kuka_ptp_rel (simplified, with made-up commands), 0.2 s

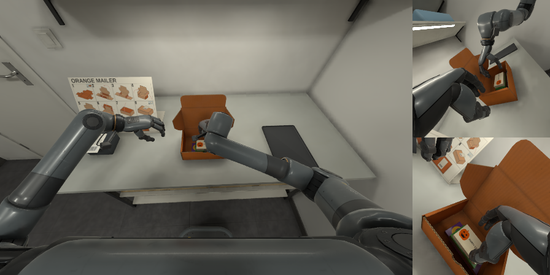R joints 35 32 -56 114 18 -78 53, 529 3 923, 0 0 -100, 95 32 0, 61, tips 17 8 124, 27 85 125, 6 85 124, -16 86 121. L joints 1 53 0 123 91 -63 -38, 493 212 984, 14 -29 -95, -42 85 -32, 32, tips 17 -23 123, 26 -71 124, 6 -71 125, -15 -71 121. Torso joints 697. Base. Head 0 52. Camera 125 0 1444, 62 0 -79, 0 -100 0

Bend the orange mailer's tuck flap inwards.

R: PTP_REL {A1 0.46, A2 4.49, A3 0.69, A4 2.54, A5 7.03, A6 5.32, A7 -8.42}
R: GRIP(59.2)
R: SET_thumb({thumb_x 0.0, thumb_y 2.7, thumb_z 0.0})
R: SET_index({index_x 0.4, index_y -1.7, index_z 0.0})
R: SET_middle({middle_x 0.0, middle_y -0.9, middle_z 0.0})
R: SET_ring({ring_x 0.5, ring_y -2.5, ring_z 0.0})
L: PTP_REL {A1 2.58, A2 0.82, A3 -1.34, A4 1.68, A5 -3.34, A6 0.87, A7 6.42}
L: GRIP(32.9)
L: SET_thumb({thumb_x -0.1, thumb_y 1.0, thumb_z 0.0})
